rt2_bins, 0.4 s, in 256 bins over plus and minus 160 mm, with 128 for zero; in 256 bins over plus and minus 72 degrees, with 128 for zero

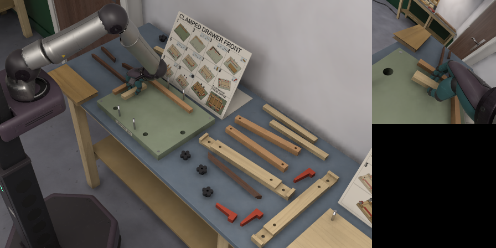R 487 -16 50, -4 15 -99, 0 99 15, 20, tips 15 28 124, 24 63 126, 6 63 125, -10 43 56, -22 42 51. Base. Camera -402 -1351 1440, 47 53 -71, 75 -67 0

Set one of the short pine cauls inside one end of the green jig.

0 128 127 128 132 127 128 240 128 125 129 128 130 129 128 130 129 128 128 128 128 128 128 128 128 128
